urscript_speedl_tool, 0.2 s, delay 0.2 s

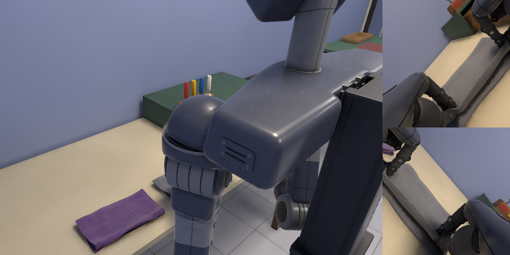R 116 722 973, -26 93 26, -84 -35 40, 0, tips 16 38 125, 25 51 126, 6 53 127, -10 43 56, -22 41 51. L -12 724 844, -26 93 26, 41 35 -84, 0, tips 15 -36 125, 25 -49 125, 7 -51 126, -10 -43 56, -22 -42 51. Base. Camera 1538, 2 49 87, 100 -4 0

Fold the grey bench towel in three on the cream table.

speedl(in_tool([0.000, 0.000, 0.000, 0.00, 0.00, 0.00]), a=5) # right
rq_move(255) # right
set_thumb([0.000, 0.000, 0.000]) # right
set_index([0.000, 0.000, 0.000]) # right
set_middle([0.000, 0.000, 0.000]) # right
set_ring([0.000, 0.000, 0.000]) # right
set_little([0.000, 0.000, 0.000]) # right
speedl(in_tool([0.000, 0.000, 0.000, 0.00, 0.00, 0.00]), a=5) # left
rq_move(255) # left
set_thumb([0.000, 0.000, 0.000]) # left
set_index([0.000, 0.000, 0.000]) # left
set_middle([0.000, 0.000, 0.000]) # left
set_ring([0.000, 0.000, 0.000]) # left
set_little([0.000, 0.000, 0.000]) # left
set_base([0.000, 0.000, 0.00])
